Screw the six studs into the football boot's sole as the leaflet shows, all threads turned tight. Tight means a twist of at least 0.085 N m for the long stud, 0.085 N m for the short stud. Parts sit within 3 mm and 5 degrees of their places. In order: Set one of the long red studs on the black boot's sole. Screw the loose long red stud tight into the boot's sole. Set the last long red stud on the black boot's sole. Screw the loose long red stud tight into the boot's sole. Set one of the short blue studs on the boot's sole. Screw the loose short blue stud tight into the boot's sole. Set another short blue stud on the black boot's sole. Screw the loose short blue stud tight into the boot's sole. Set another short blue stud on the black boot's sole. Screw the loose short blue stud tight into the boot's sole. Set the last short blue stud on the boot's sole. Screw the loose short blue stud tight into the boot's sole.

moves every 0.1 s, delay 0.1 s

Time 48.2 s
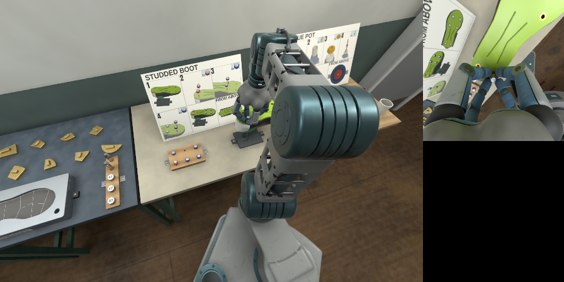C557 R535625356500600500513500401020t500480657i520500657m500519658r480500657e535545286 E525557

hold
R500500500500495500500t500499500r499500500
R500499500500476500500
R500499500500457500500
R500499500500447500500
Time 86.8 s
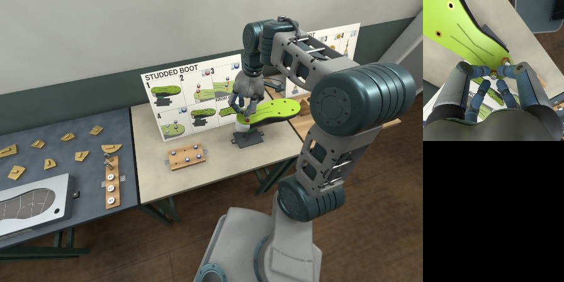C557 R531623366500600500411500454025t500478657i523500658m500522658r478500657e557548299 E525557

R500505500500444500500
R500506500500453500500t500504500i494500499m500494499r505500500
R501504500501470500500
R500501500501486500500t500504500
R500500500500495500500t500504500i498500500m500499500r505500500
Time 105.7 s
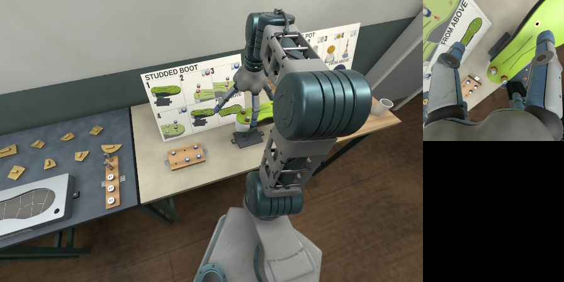C557 R531619366500600500529500404160t500409658i618500643m500590659r381500643e538546294 E525557

Rt500498499r495500495
R500499499500498500500t500506500m500495500
R496497496500491500500t500512500m500488500
R491496492500481500500t500512500m500488500
R486498485500470500500t500511500m500489500
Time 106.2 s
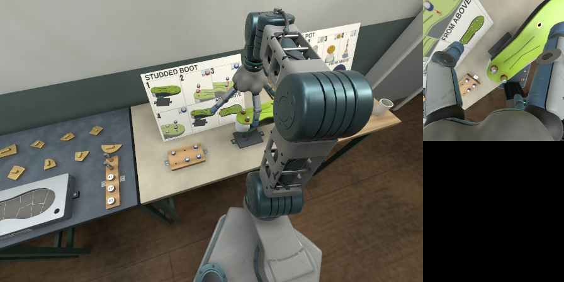C557 R529618364500600500542500409147t500417658i624500638m500583658r376500638e538546293 E525557

R484500478500462500500t500511500m500489500
R483503471500455500500t500511500m500489500
R483505466500449500500t500511500m500489500
R482508465500446500500t500511500m500489500
R481510467500446500500t500511500m500489500
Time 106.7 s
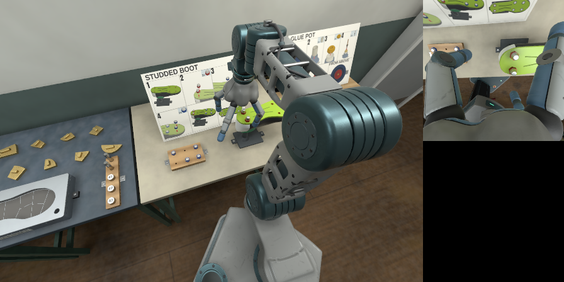C557 R521620349500600501595500470116t500433658i624500638m500568658r376500638e541545280 E525557

R477512470499446500500t500511500m500489500
R474514474499446500500t500511500m500489500
R471518481499446500500t500512500m500489500
R469520489499446500500t500512497m500488499
R468523497499446500500t500512487m500488496
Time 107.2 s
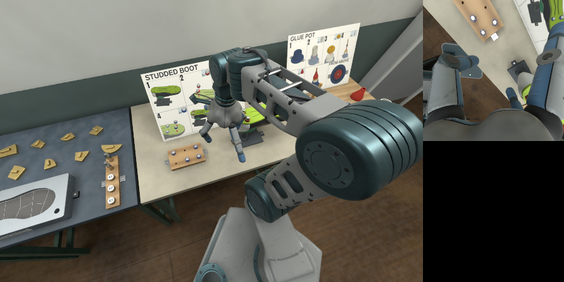C557 R507628337501600500578499563082t500451657i624500638m500553658r376500638e543545278 E525557

R468524501500446501500t500512479m500488487
R470526503500446501500t500513474m500489481
R473528502500446501500t500511481m500487473
R477532501500446501500t500511490m500488480
R481534499500446501500t500509496m500489487
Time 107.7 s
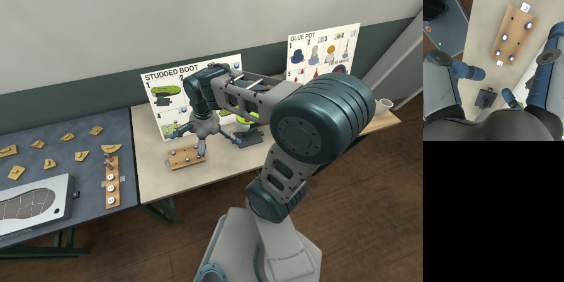C557 R492643338501600500490500600044t500470628i624500638m500533632r376500638e535546290 E525557

R485535497500448501500t500506499m500491495
R489534497500452501500t500504499m500499497
R494530497501465501500t500503498i497500503m500498497r503500503
R498525498501479500500t500501500i499500500m500499500r500500499
R499518499500491500500t500501499i498500502m500496499r502500502
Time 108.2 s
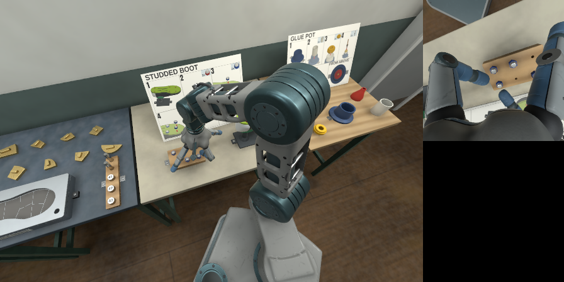C557 R487659337500600500427500568030t500478626i623500639m500527626r377500639e527549298 E525557

R500512500i495500504m500496499r505500504
R500506500t500499501i501500499m500498501r499500499
Rt500500501m500499500r499500499
Rt500499501i504500496m500500501r496500496
Rm500500501
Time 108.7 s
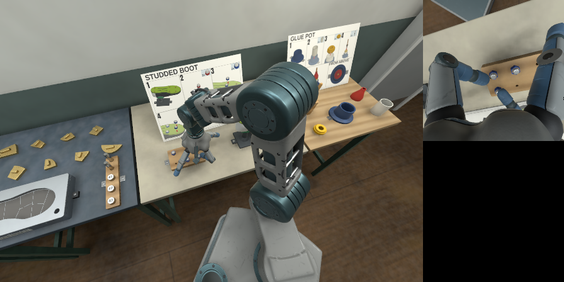C557 R487663336500600500425501566027t500477627i623500639m500524627r377500639e526550300 E525557

hold
R501503500
R501510499
R501515499
R500517500
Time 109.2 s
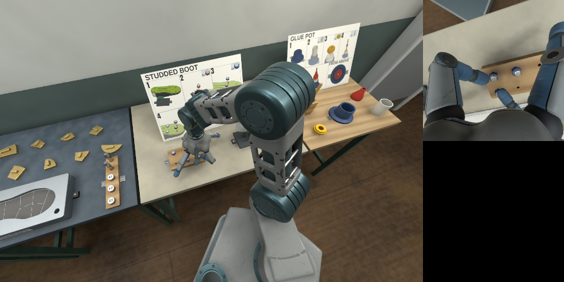C557 R487666336500600499425501566028t500477627i624500638m500524627r376500638e524551301 E525557

R500515500
R500511500
R500507500
R500505500
R500503500
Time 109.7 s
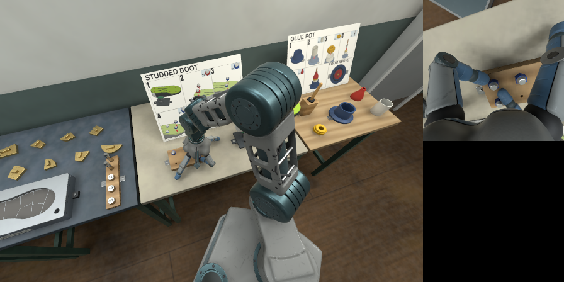C557 R487672336500600500425501566027t500477627i624500638m500523627r376500638e522553304 E525557

hold
Rt500504501m500496501
hold
Rt500504501m500496501
Rt500505501m500496501
Rm500495500
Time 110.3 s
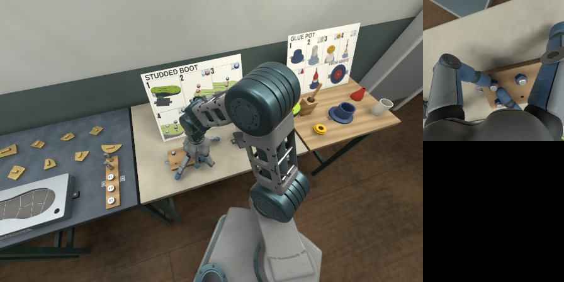C557 R487672336500600500425500566018t500482627i624500638m500519627r376500638e521553304 E525557

Rt500505500
Rt500500499i500500501m500500499r501500501
Rt500501498i498500502m500498497r502500503
Ri493500506m500497497r506500505
Rr507500506
Ri493500505r507500505
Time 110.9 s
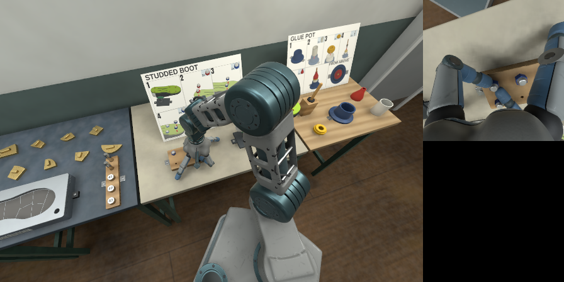C557 R487672336500600500425500566014t500484626i621500641m500517626r379500641e521553304 E525557

Ri493500505r507500505
Ri493500505r507500505
Ri493500505r507500505
R500500500i493500505r507500505
R500498500
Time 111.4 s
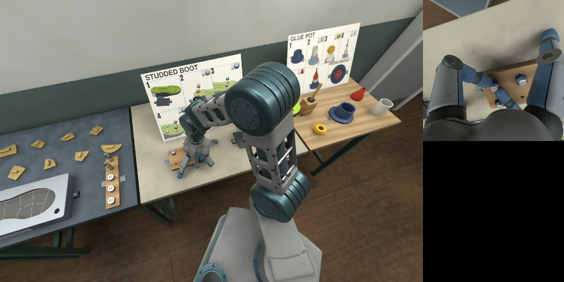C557 R487672336500600500425500566014t500484626i613500647m500517626r387500647e521553304 E525557

R500495500t500502499i493500505r507500505
R500492500i493500504r507500504
R501486500i493500504r507500504
R501478500i493500504r508500504
R502468501500497500500i493500504r508500504
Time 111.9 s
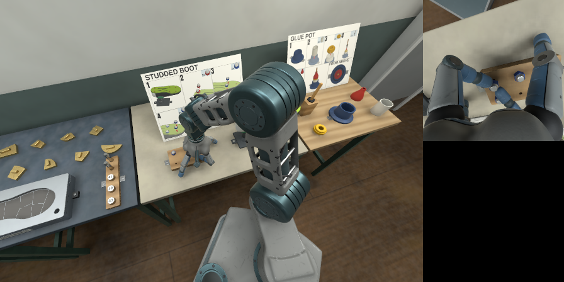C557 R487667336500600500425500567014t500484627i604500652m500517626r396500652e525550301 E525557

R503460501500493500500
R506456502500489500500
R509454503500485500500
R513455505500483500500
R516456506500482499500
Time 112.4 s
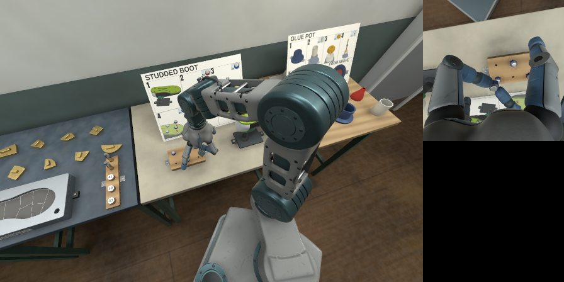C557 R490645337499600500415499552014t500484627i598500656m500517626r402500656e537546292 E525557

R520458507499481499500
R523461508499481499500
R528464510500482500500
R532468512500482500500
R536473513500481499500
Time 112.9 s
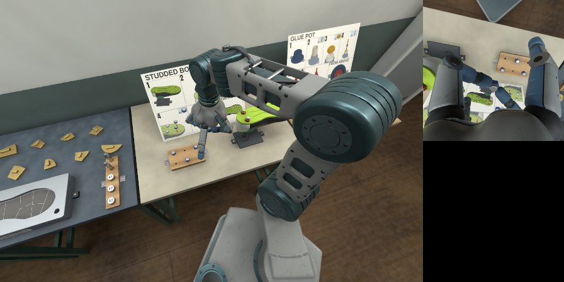C557 R502625342499600501402499521014t500484627i598500656m500517626r403500656e549545287 E525557

R539478514499481499500
R541483515500482499500
R543488516500482499500
R543493515500482500500
R543497516500482500500
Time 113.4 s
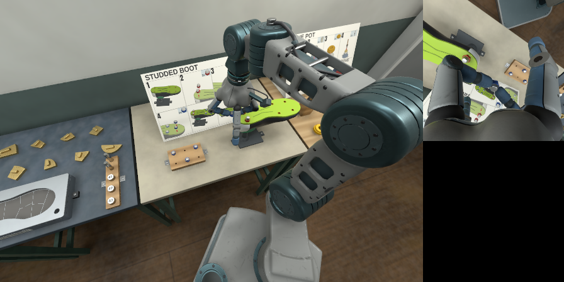C557 R522615349500600500401500487014t500484627i598500656m500517626r403500656e558545286 E525557

R544501516500482499500
R544504516500482499500
R544507515500482500500
R544509515501482500500
R543512515501482500500
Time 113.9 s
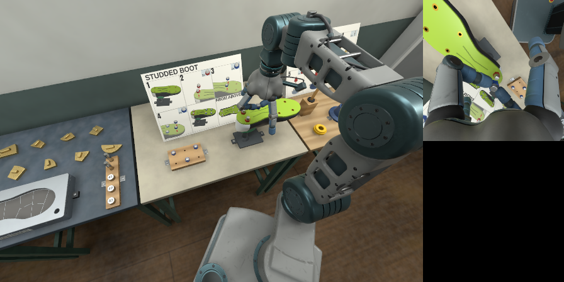C557 R545617358500600499410499456014t500484627i598500656m500517626r403500656e565546289 E525557

R541515515501482499500
R537516514500485499500
R531516511500491500500
R523514508
R514511505
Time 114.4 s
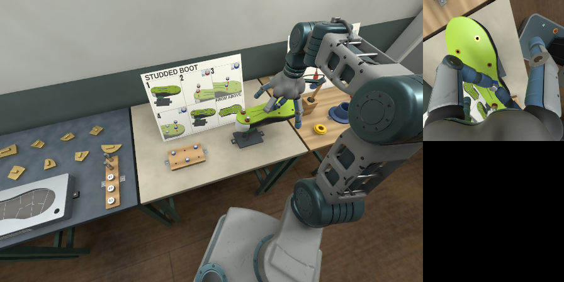C557 R564625364499600499424499435014t500484627i598500656m500517626r403500656e571547295 E525557

R507506502501500499500
R502503501
hold
hold
hold
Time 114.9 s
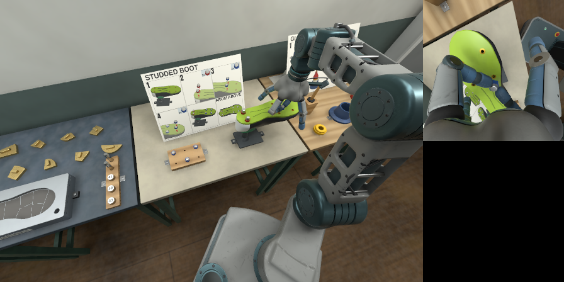C557 R567627366500600500424500435014t500484627i598500656m500517626r403500656e572548295 E525557

R499505500
R499510500
R500511500
R500509500
R500506500
R500504500
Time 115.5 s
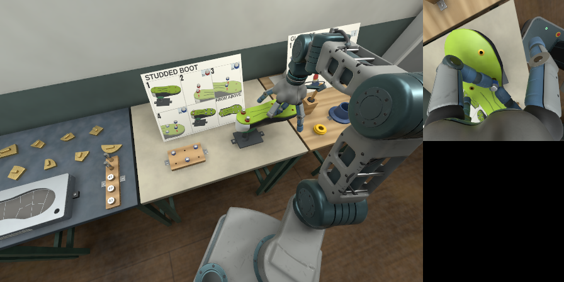C557 R567631366500600500424500435014t500484627i598500656m500517626r403500656e572548296 E525557

R500503500
R500503500500503500500
R500502500500516500500m500497499
R500501500500527500500t500502498
R500501500500521500500m500498500
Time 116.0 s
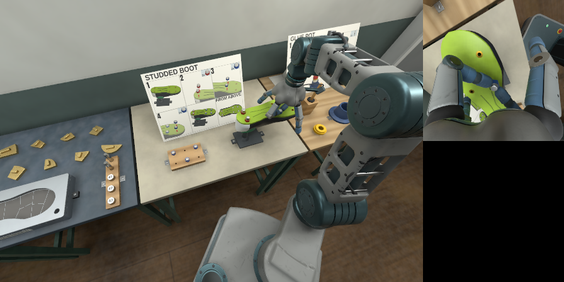C557 R567633366500600500415500447013t500484627i598500656m500517626r403500656e571548296 E525557

R500501500500509500500
hold
hold
R500500500m500499500
R500497500t500501500
R500489500t500499500m500501500
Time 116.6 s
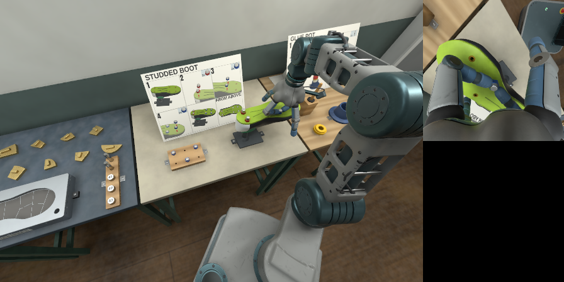C557 R567632366500600500409500459013t500484627i598500656m500517626r403500656e571548296 E525557

R500480500t500497500m500503500
R500475499t500491500i505500498m500508500r495500498
R500475500i515500491r486500492
R500479500i519500488m500506501r485500491
R499484500i517500489r483500489
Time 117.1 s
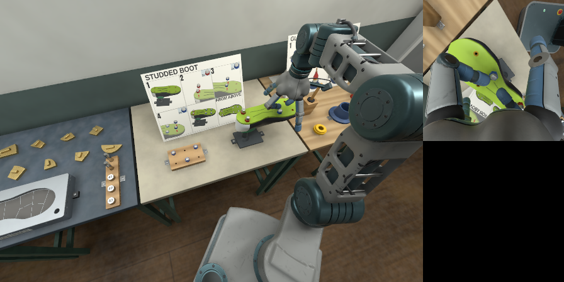C557 R567622366500600500409500459028t500476627i606500652m500523626r395500652e571547294 E525557

R500491500t500499501i513500490r487500491
R500496500i509500493r490500493
Rr493500494
Ri503500497r495500496
Ri502500498
